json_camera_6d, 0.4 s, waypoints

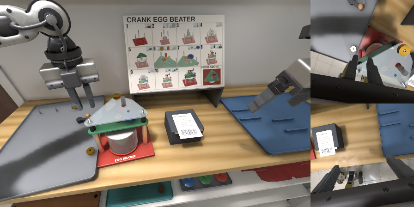R 293 1 321, -7 55 83, 98 -12 16, 110. L -201 2 379, 1 80 60, 93 -23 30, 22. Base. Camera 421, 0 -80 -60
{"right": {"position": [0.293, 0.001, 0.321], "rotation": [-0.185, -0.829, 0.528, 0.980, -0.116, 0.160], "gripper": 0.110}, "left": {"position": [-0.201, 0.002, 0.379], "rotation": [-0.379, -0.555, 0.741, 0.925, -0.235, 0.298], "gripper": 0.022}, "base": [0.000, 0.000, 0.000]}

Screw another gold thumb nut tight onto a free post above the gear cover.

{"right": {"position": [0.293, 0.001, 0.320], "rotation": [-0.185, -0.829, 0.528, 0.980, -0.116, 0.161], "gripper": 0.110}, "left": {"position": [-0.228, 0.041, 0.530], "rotation": [-0.235, -0.586, 0.776, 0.971, -0.173, 0.164], "gripper": 0.022}, "base": [0.000, 0.000, 0.000]}
